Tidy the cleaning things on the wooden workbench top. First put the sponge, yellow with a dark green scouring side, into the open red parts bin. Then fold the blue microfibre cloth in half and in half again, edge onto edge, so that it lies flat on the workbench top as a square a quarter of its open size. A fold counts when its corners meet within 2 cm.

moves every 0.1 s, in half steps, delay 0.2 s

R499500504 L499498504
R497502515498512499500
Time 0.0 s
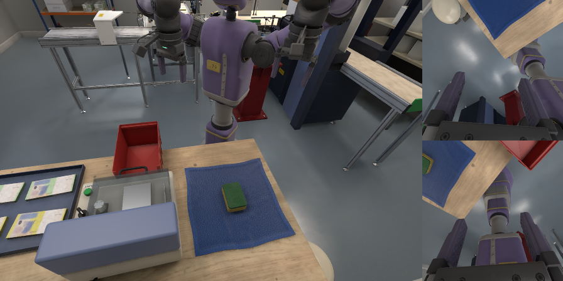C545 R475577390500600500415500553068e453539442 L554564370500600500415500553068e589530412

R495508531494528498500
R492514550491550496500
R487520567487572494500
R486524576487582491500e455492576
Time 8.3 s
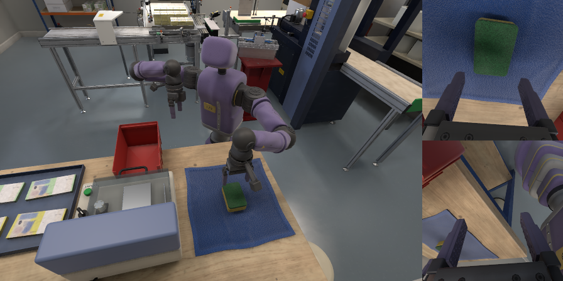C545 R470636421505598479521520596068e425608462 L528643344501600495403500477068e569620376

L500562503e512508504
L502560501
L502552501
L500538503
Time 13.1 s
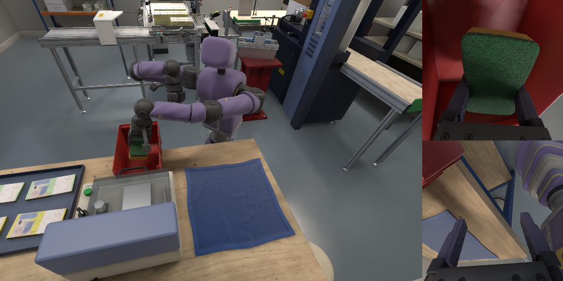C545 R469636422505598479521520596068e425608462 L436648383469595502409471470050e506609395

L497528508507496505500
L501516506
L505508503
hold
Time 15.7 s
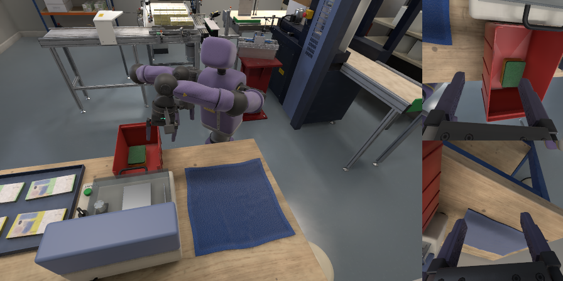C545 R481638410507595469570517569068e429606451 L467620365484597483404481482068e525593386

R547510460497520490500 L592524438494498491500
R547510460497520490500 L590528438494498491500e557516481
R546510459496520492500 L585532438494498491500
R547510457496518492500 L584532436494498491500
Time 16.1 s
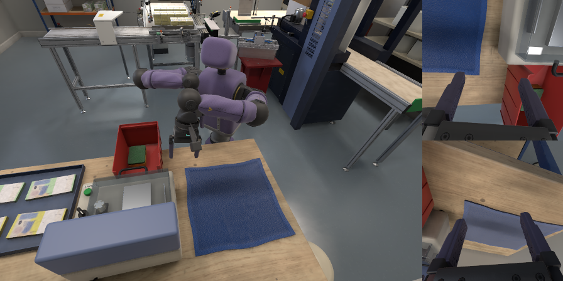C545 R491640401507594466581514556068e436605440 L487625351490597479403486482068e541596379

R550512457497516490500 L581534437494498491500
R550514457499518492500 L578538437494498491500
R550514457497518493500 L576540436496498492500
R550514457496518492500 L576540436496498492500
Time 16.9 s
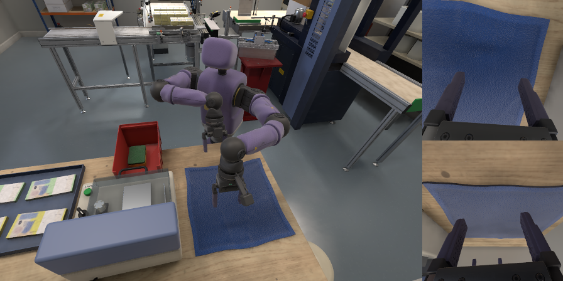C545 R513647380508592461595505531068e457607423 L522642321502596472402496480068e559606375

R531510473496510495500 L547530460495498494500
R518506485498508496500 L530518477
R508502496 L513506492
L503500502
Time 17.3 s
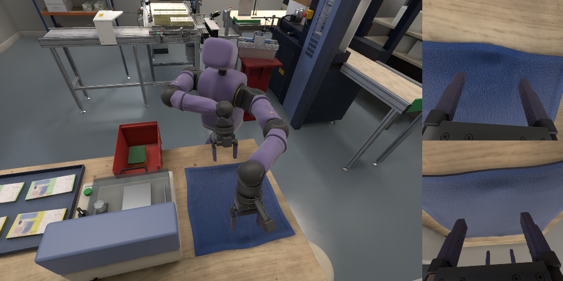C545 R521650373508591459598501522068e467610419 L535650309506595469402500479068e559610374

hold
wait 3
R498498506
R498496506 L499498509
hold
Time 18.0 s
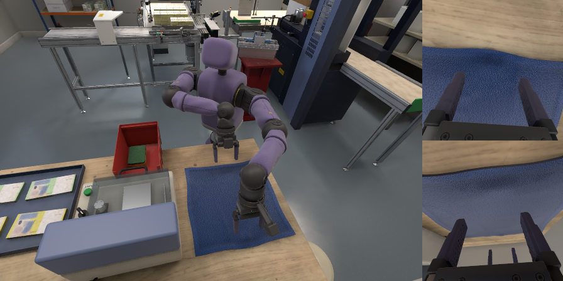C545 R522650372508590458598500521068e468610418 L536651308506595468402500479068e558611374

hold
hold
R499514504 L498512506
R497530505 L498526506498500499500
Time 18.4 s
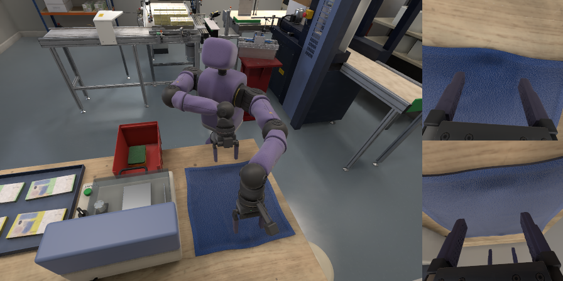C545 R522650372508590458598500521068e468610418 L535651308506595468402500479068e559611374

R497542505 L497538508
R498548503501500498500 L495546507
R498544503 L498544506
R498536503 L498536506
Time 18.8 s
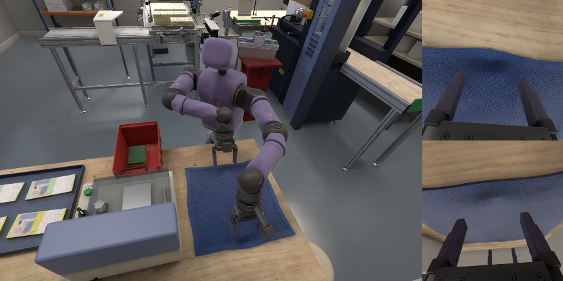C545 R521657372509591458598500521068e467613418 L535657308507594468402500479068e559614374

R499526504 L500524507
R501514506 L500514507
R499504504
hold
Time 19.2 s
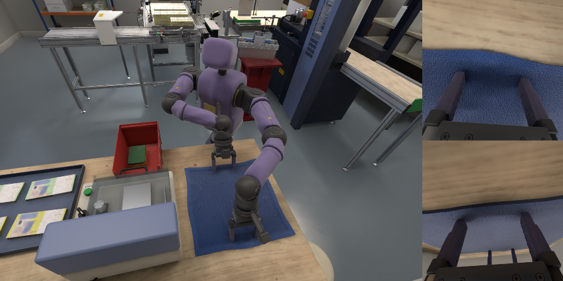C545 R521664372509591459598499521068e467618418 L534665308507594468402500479068e560618373

hold
L501502506
R499502502
hold
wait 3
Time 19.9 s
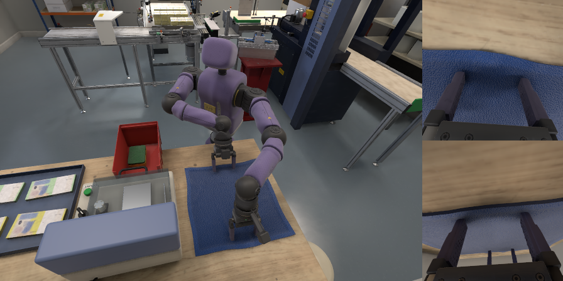C545 R521665372509591459598500521068e467618418 L534665308507594467402500479068e559618373

R499502504500500500490 L501502506500500500490
R499502504500500500490 L501502506500500500490
R499502502500500500490 L501502506500500500490
R499500502500500500490 L501502506500500500490
R500500503500500500490 L501502506500500500490
R500502503500500500490 L501502506500500500490
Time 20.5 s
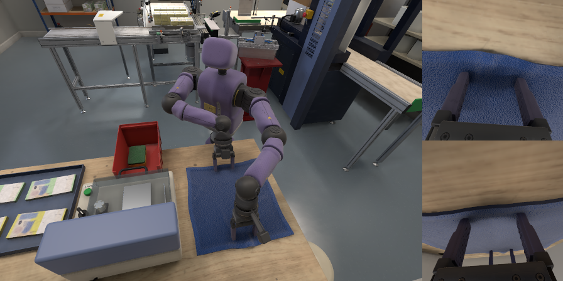C545 R521665372509591459598500521058e467618418 L535665308507594467402500479059e560618373

R499502502500500500490 L499502504500500500490
R498502503500500500490 L499502504500500500490
R498502503500500500490 L499502504500500500490
R500502503500500500490 L501500506500500500490
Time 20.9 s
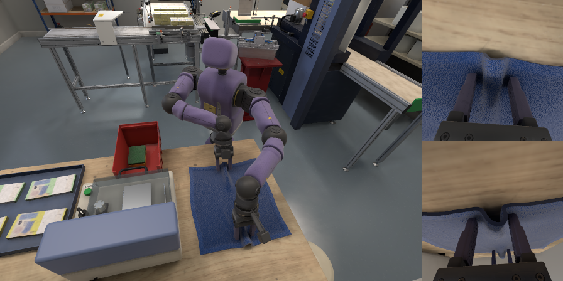C545 R521665372509591459598500521039e467618418 L535665309507594467402500479039e560618373

R500502503500500500490 L501502506500500500490
R499502504500500500490 L501502506500500500490
R498502503500500500490 L501502506500500500490
R499502502500500500494 L499502504501500498492
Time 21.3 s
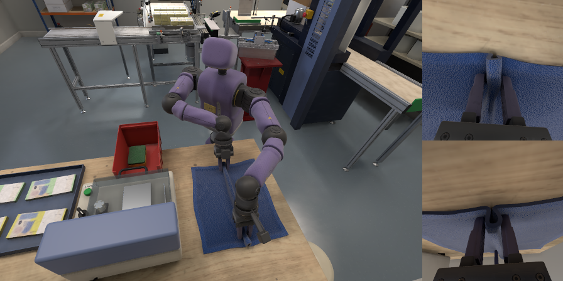C545 R521665372509591459598500521019e467618418 L535665309507594467402500480020e560618373

R499502502500500500495 L499500504501500498495
hold
L499502504
hold
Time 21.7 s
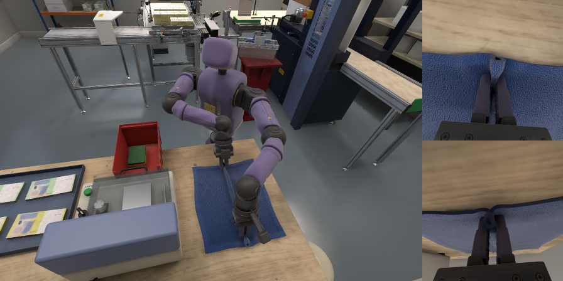C545 R521665372509591459598500521008e467618418 L535665309507594467402500479006e559618373

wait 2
R491486506499502502500 L491486509499500502500
R482466512499502504500 L479466512499502504500
R473444518498504506497 L467444519497502508500
R464428524498504506497 L458428525499502509500
R459426527499504509497 L452424527499504509500
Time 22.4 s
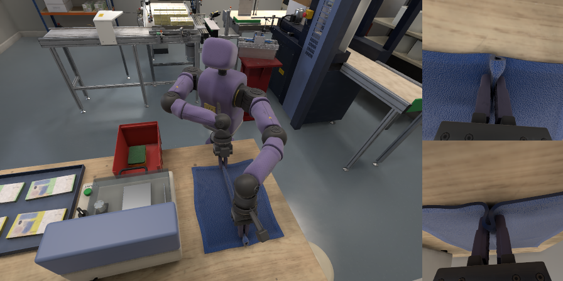C545 R519662373507591458598502520008e466616418 L533662309506594467402499480006e559617373

R452430530499504509500 L443430529499504509500
R444438532499506512500 L436442529498506510500
R437446534499508516500 L429450531498508513500e469474503
R436456536499508516500 L425458533498508513500e466478503
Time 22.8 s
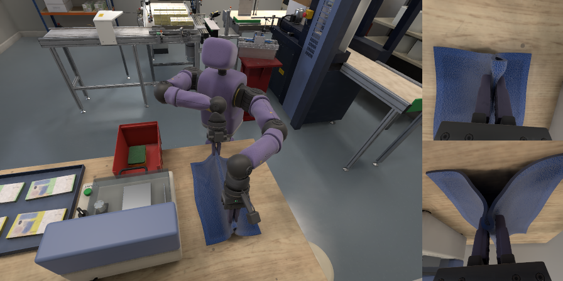C545 R512648377502590457598507518008e459607422 L524648313499594466402493482006e557610374

R435464537498508513500 L423464537498506513500
R436468536499508512500 L420468537498506513500
R439470535499506512500 L420468534498508513500
R440470534499506512500 L424470535498508513500
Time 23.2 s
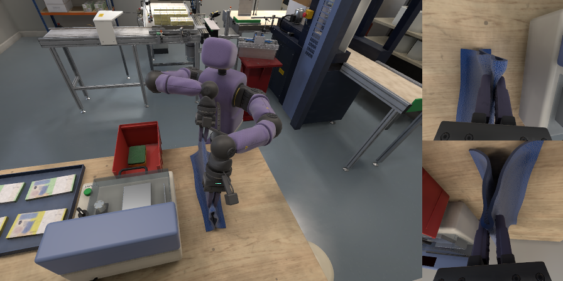C545 R497637385489589456598518511008e451600429 L506637320488593465402483488006e552606375

R444472532499506512500 L430472534498506513500
R458480525500506510500 L447478527499504509500
R474488516 L469486517498504506500
R489494509500502503500 L487494508499502504500
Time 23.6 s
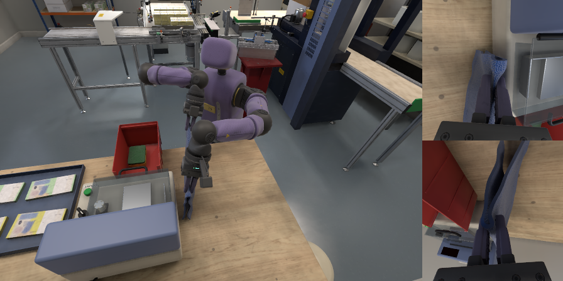C545 R484630392480587456596526507008e444596437 L489631327478591465404473493006e543603376

L498498506
R500498503
R500498503
hold
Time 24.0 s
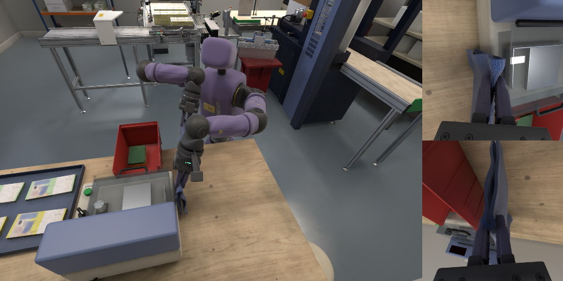C545 R480629394477587457596528505008e442596439 L484629329475590465405471494006e541603376

hold
L502500504
L503500502
hold
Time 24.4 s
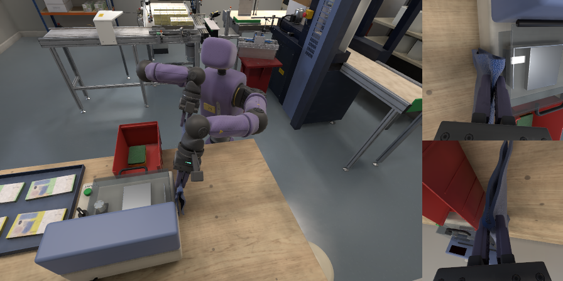C545 R480629394476587457596528505008e442596439 L484629329475590465405471494006e541603376

hold
hold
hold
hold
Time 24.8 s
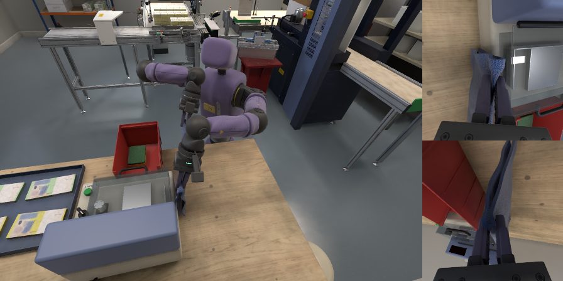C545 R480629394476587457596528505008e442596439 L484629329475590465405471494006e541603376

R517508504500498497500 L517508507500500497500
R535520505499498494500 L536518508499500494500
R554528506500500493500 L553528508500500493500
R564534506500500493500 L563534507501500491500e546510493
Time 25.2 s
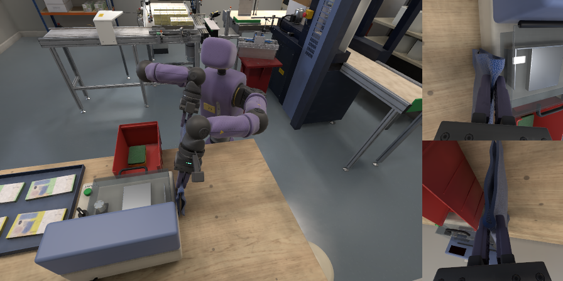C545 R481630394477587457596528506008e443596438 L486630329475590465404472494006e543603376

R566538507500498490500 L565538509502500490500
R563540507501498488500 L562542509502500490500
R559544507501500488500 L558544508501500488500
R558548508501500488500 L558546508502500487500
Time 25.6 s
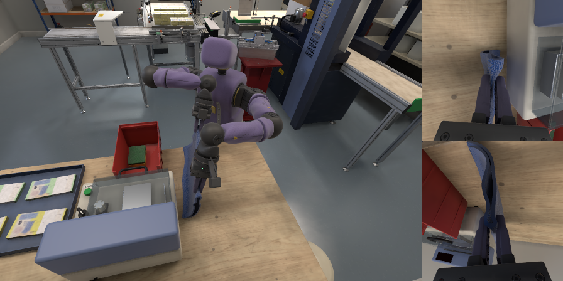C545 R495637395483588456597522506008e449598431 L499637330481592465403478494006e555606375

R555550509499500487500 L556548507502500487500
R553550508500500486500 L554552506502500487500
R551550507502498487500 L553552508501500488500
R551550507501498488500 L553550508499500487500
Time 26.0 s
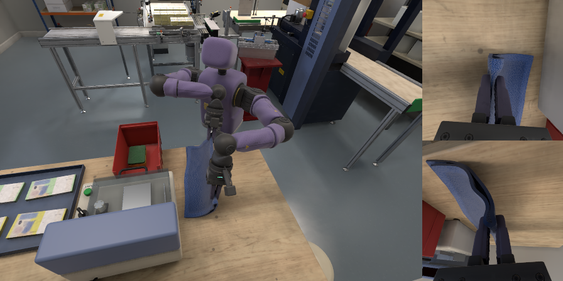C545 R508648396490590457599514506008e457603424 L511648330490593466401487494006e565610375

R549544507501500488500 L549542507501500488500
R544536507501500488500 L541534507502500490500
R531524505499500492500 L530524506501500491500
R518512505499500494500 L519512504499500494500
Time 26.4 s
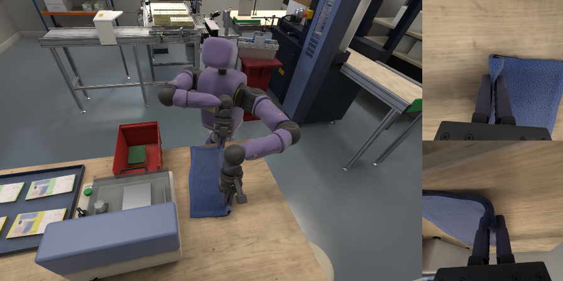C545 R518658396498590458600506506008e465610419 L522658331497594466400495494006e572615377

R507504505 L509504504
hold
hold
hold
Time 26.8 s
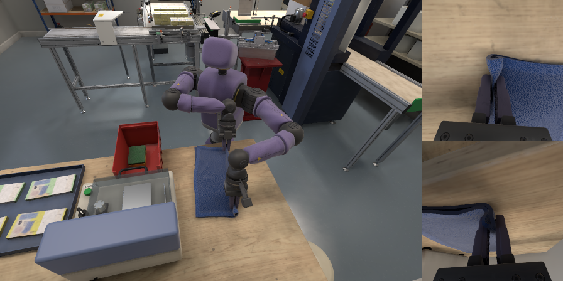C545 R524663397502591458600500506007e468613418 L528663332502594467400500494006e575616378

hold
hold
L499498502
hold
L498498503
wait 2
R500500503500500500540 L500498503500500500540
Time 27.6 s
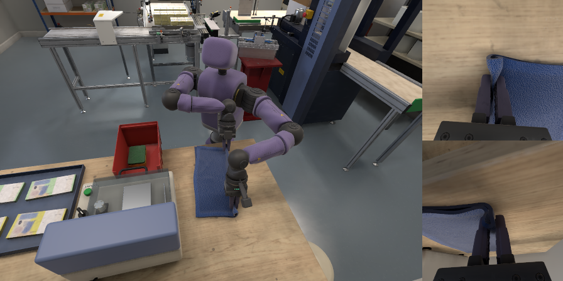C545 R524663397502591458600500506007e468613418 L528663331502594467400500494006e574616378

R500498503500500500540 L500496503500500500540
R499496504500500500540 L499496504500500500540
R499498504500500500540 L499496504500500500540
R499500502500500500540e497492500 L499498504500500500539
R499498502500500500530e499494502
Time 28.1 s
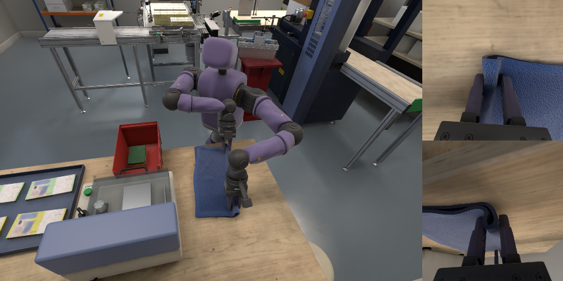C545 R524663397502591458600500506023e468613418 L528663331501594467400499494029e574616378

L500498503
hold
hold
L499496504
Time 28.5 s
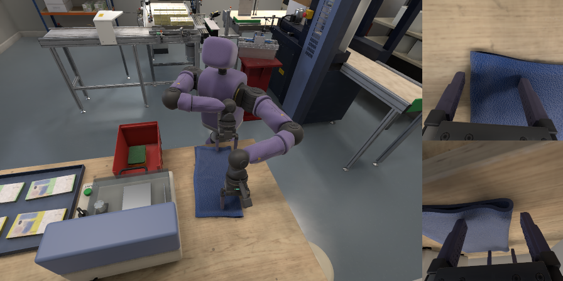C545 R524663396502591458600500506068e468612418 L528663331501594467400499494068e574616378

R499496504 L499494504
R499494504 L499492504
R500482503 L500482503
R500464503 L500464503
R496450499504510491500 L499448509502512494500
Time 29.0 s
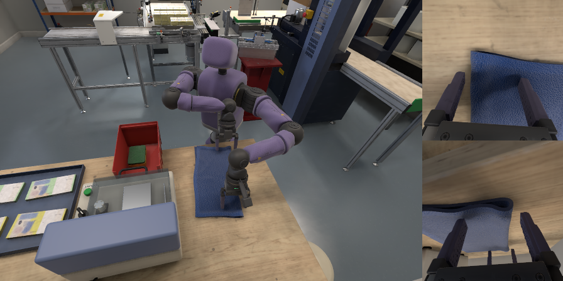C545 R524662397502591458600500506068e468612418 L528662331501594467400499494068e574616378

R489444492512530476500 L500442522508534486500
R481450482518546464500 L499450533513552482500e496478502
R477464474524554458500 L500466539515560481500e496478502
R474478467527558461500 L502482546518564481500
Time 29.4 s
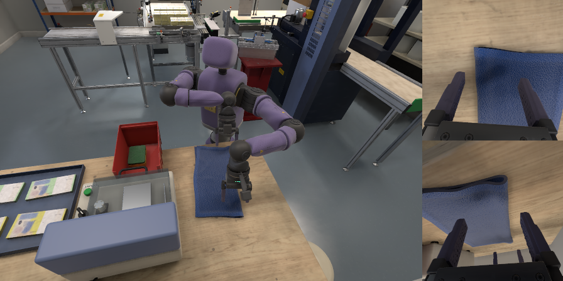C545 R523652395506592461600492495068e465609419 L528652333502595469400504506068e574613378

R470492462531558463500 L502496553518564481500
R465502459534558465500 L502502557518564485500
R462504456535558468500 L500504559519566487500
R460504455537558472500 L500506563518566488500
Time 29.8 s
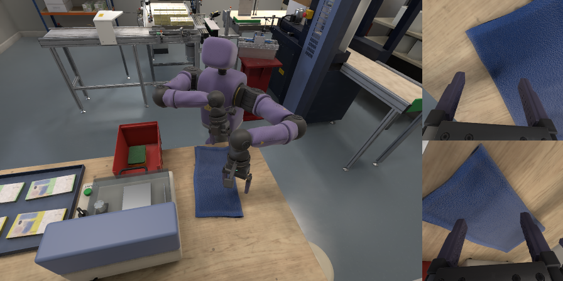C545 R517647388521595476582470451068e457614422 L528648342504598480416514552068e575610379

R462502454539558476500 L499504565519564491500
R466502452542556478500 L496504568519564491500
R468504451543552481500 L497504571519562494500
R475506458535544485500 L495504563517552497500
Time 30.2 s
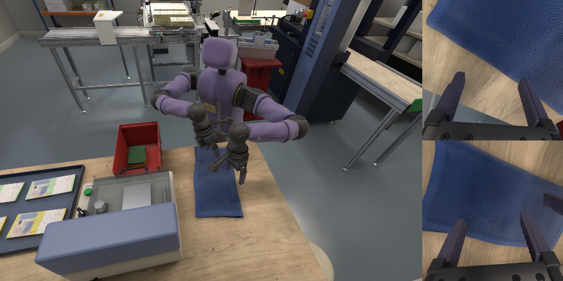C545 R509648377535593491544475413068e456618422 L528649355505599491452511587068e578610380

R483504471523530492500 L497504547511536498500
R490502486514516498500 L498504528506520499500
L498502513503508500500
hold
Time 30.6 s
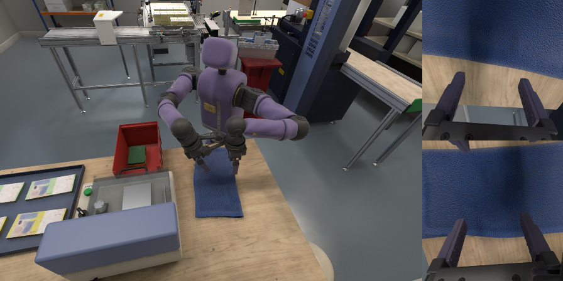C545 R503649367545589503511498401068e464618419 L527650367506600499489502599068e578611380

hold
hold
hold
R500498507
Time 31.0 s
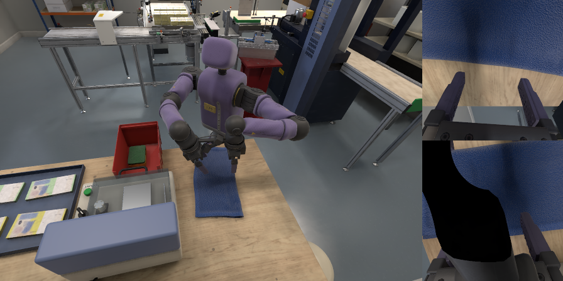C545 R503649366545589504509500400068e466617418 L527650369507600500492500600068e578611380

R500498510
hold
hold
hold
R498514503500502500500 L499512502501500498500e492498497
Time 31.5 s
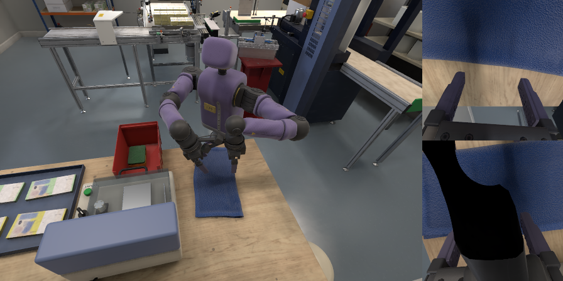C545 R503649367545589504509500400068e465617418 L527650369507600500492500600068e578611380

R496528502 L498528499501500496500
R496540499500502500500 L496540495500500493500
R494548498 L496546495500500493500
R497546500497502500500 L498544499
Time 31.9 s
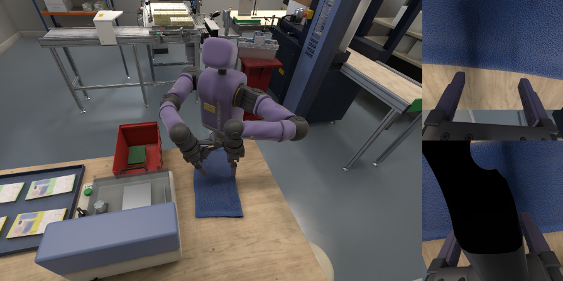C545 R502654366545589504508500400068e465619418 L527655368509600501492500600068e578611380

R498536503 L499536502
R498524506500500500500 L500524503500500500500
R500514507 L500514503
R501506506 L500506503
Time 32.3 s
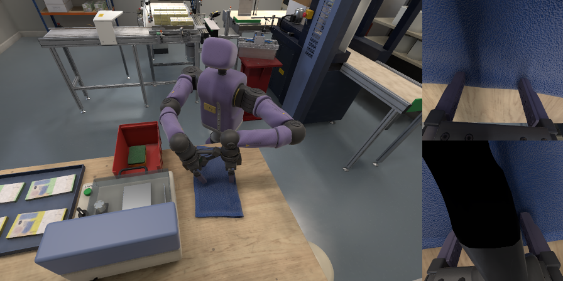C545 R502663365545589503507500400068e465624418 L527664367512599501492500600068e576615378

hold
hold
R501500506500500500490 L500502503500500500490
R501500506500500500490 L500502503500500500490
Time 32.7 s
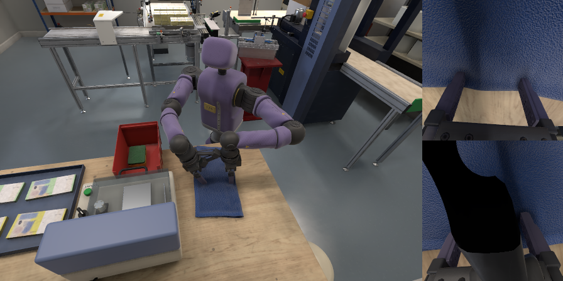C545 R502664365545589503507500400068e466625418 L527665367512599501492500600068e576615378

R499502504500500500490 L500500503500500500490
L500500503500500500490
R500500507500500500490 L499502502500500500490
R500500507499500502490 L498500503501500498490
R499502504499500502490 L499500504501500498490
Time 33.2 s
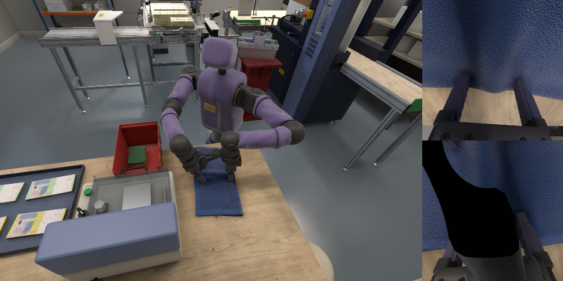C545 R502664365545589503507500400058e466625418 L527665367511599501492500600056e576616378

R499500504500500500490 L500502503500500500490
R500500507498500499490 L500502503500500500490
R500502507498500499490 L500500503500500500490
R499502504500502500490 L499502504500500500490
